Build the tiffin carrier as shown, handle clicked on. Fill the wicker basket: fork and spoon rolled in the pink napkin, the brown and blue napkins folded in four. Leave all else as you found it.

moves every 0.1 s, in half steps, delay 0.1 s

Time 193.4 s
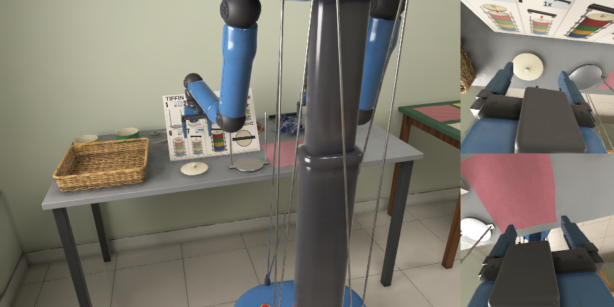C525 R583644634500600500599500511094e608609562 L459650622500600500599500510094e496608554

hold
R500494500 L500494500
R500480500e500482500 L500480500e500482500
R500464500e500464500 L500464500e500464500
R500454500e500456500 L500454500e500456500
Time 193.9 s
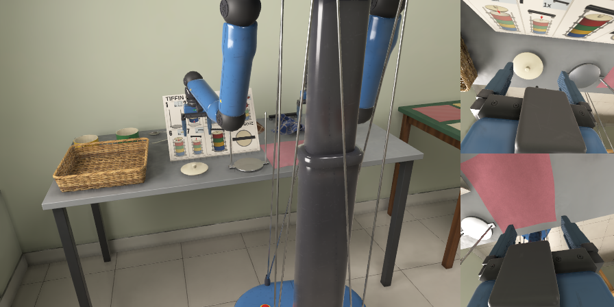C525 R582641634500600500599500511094e608608562 L459647622500600500599500510094e496607554

R500452498e500458500 L500452498e500458500
R500458498e500458500 L500456498e500458500
R500472500e501462496 L500470500e500462498
R500488500
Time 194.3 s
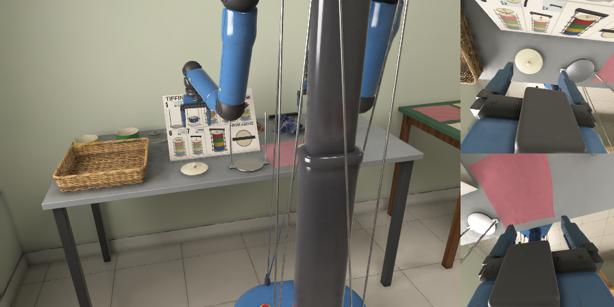C525 R583632634500600500599500511094e608598562 L459638622500600500599500510094e496597554

hold
hold
hold
hold
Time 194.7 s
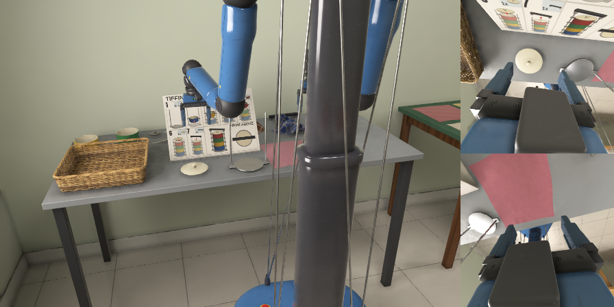C525 R583631634500600500599500511094e608596562 L459637622500600500599500510094e496595554

B500499501
B502495509
B505486522
B508477537
B512469550
